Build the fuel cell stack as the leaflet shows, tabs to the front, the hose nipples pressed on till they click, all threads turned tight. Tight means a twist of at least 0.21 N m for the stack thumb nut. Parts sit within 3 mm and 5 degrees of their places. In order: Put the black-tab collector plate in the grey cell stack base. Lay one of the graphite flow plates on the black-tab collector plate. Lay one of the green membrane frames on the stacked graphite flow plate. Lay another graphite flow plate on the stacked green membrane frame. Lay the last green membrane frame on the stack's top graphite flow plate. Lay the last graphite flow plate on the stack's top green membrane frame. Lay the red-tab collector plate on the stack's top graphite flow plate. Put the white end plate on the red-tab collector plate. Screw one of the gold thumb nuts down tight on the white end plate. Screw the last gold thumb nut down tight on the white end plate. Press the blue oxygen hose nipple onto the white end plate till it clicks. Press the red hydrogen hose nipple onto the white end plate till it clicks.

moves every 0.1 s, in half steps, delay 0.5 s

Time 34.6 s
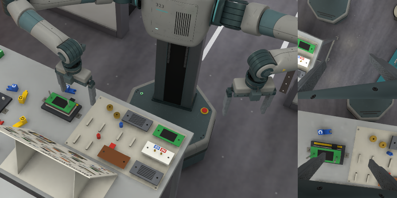C555 R442831485499600500588501453128e382761548 L595802449500600500600500508128e673744480

R647526471e603512383
R641534471e605516393
R631544474
R597554480
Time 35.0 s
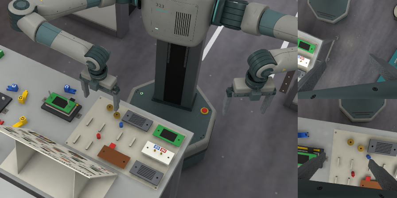C555 R466834480499600500588501453128e393760527 L595802449500600500600500508128e673744480

R559556491
R525542497
hold
hold
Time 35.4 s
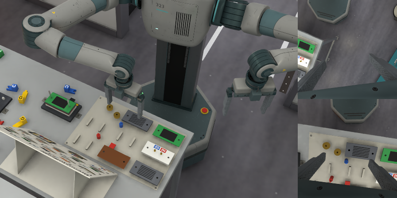C555 R489839475499600500588501453128e409761508 L595802449500600500600500508128e673744480

hold
hold
R502514510
R505528515
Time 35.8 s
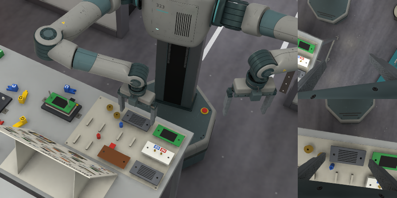C555 R499847473499600500588501453128e419766499 L595802449500600500600500508128e673745480

R503542516
R503544512
R501534506
hold
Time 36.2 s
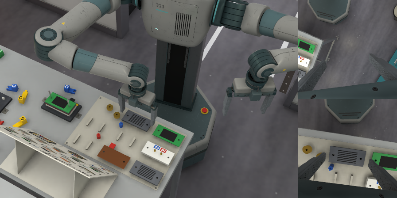C555 R499848473500600500588500453128e420767499 L595802449500600500600500508128e673745481

R499506503
R500500504500500500487
hold
hold
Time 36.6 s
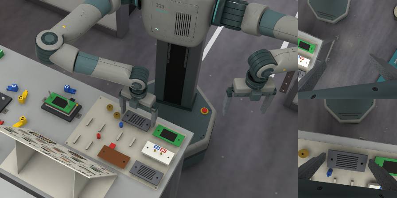C555 R500854474500600500588500453128e420771498 L595802449500600500600500508128e673745481

hold
R498498501500500500495
hold
hold
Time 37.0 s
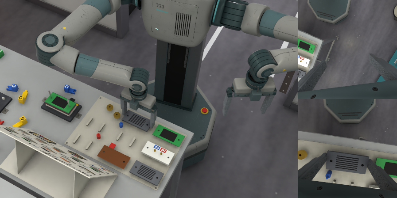C555 R500856474500600500588500453119e420773498 L595802449500600500600500508128e673745481

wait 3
R499478503
R495454504
R473424508
R445408514e449440543
R408416520e421446569
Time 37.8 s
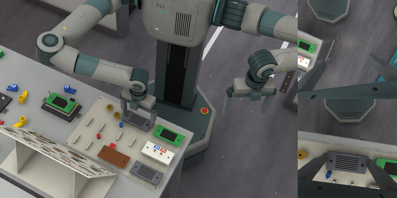C555 R500856474499600500588500453119e420773498 L595802449500600500600500508128e673745481

R378434527e403460590
R360452530e393476608
R352460532e395482618
R352462532e402486623
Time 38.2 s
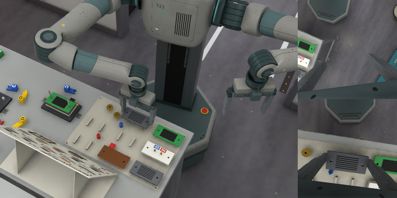C555 R498849475499600500589500453119e419769499 L595802449500600500600500508128e673745481

R352462532e410492626
R351466535e418498629
R349472535e426502632
R347482536e436510630
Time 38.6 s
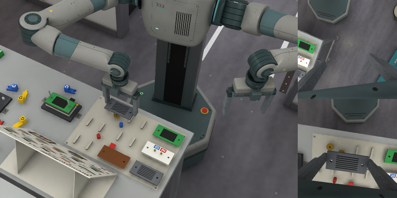C555 R480838478500600500589500453119e405762512 L595802449500600500600500508128e673744480

R348490538e443512631
R349494540
R355498539
R383510533
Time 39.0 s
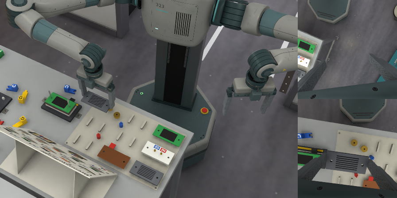C555 R456833483500600500589500454119e390760532 L595802449500600500600500508128e673744481

R417520525
R454520514
hold
hold
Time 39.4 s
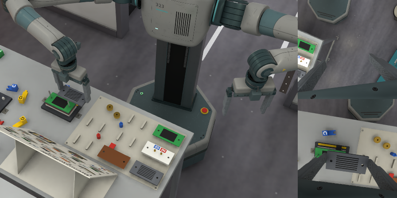C555 R429831490500600500589500454119e379763558 L595802449500600500600500508128e673745481

hold
hold
hold
R501502502
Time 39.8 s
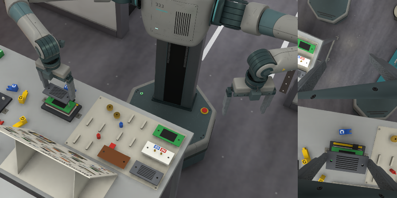C555 R419834492500600500588500453119e377765566 L594802449500600500600500508128e673744481

R503506501
R503510501
R503512501
R501512502
R501514502
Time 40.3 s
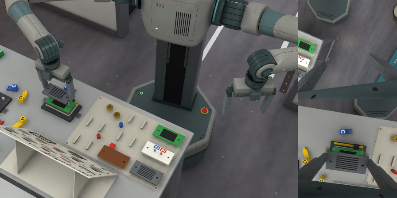C555 R419834493500600500588500453119e377766566 L595802449500600500600500508128e673744480

R501514502
R501514502
R501512502
R501512502
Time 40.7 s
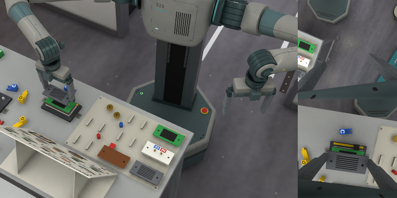C555 R419836492499600500588501453119e377766566 L595802449500600500600500508128e673744480

R501512502
R501514502
R501514502
R501514502
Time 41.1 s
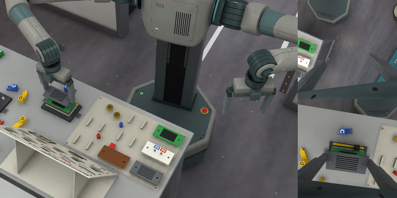C555 R419839492500600500588500453119e376767566 L595802449500600500600500508128e673744480

R501512502
R501512502
R501512502
R501514502
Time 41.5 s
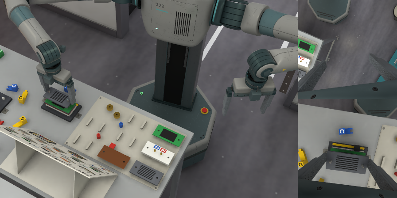C555 R419841492500600500588500453119e376768566 L595802449500600500600500508128e673744480

R501514502
R501514502
R501512502e499502498
R501512502e499500498
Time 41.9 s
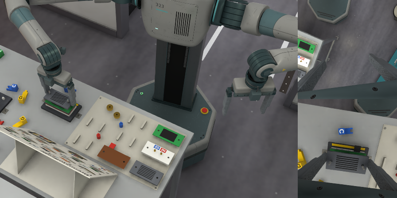C555 R419843492500600500588500453119e376769566 L595802449500600500600500508128e673744480

R501512502e501498497
R501510502
R501506502
R501500502500500500510
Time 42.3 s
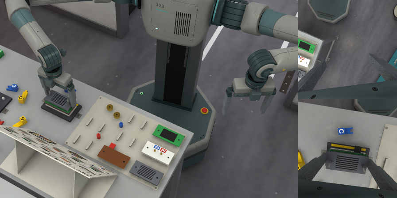C555 R419846492500600500588500453119e376770566 L595802449500600500600500508128e673744480

hold
hold
hold
hold
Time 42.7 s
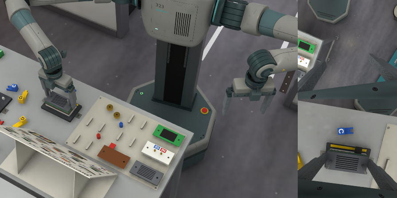C555 R419848492500600500588500453119e376770565 L595802449500600500600500508128e673745480

hold
R501480502e501484497 Le498490496
R501456502
R504416500
R514394496
R547404483
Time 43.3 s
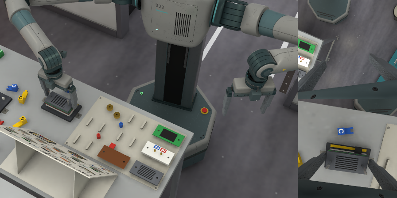C555 R419848492500600500588500453128e376770565 L595802449500600500600500508128e673745481

R585436470e521464425
R620472459e531468394
R634490452e542474375
R641502452e551480369
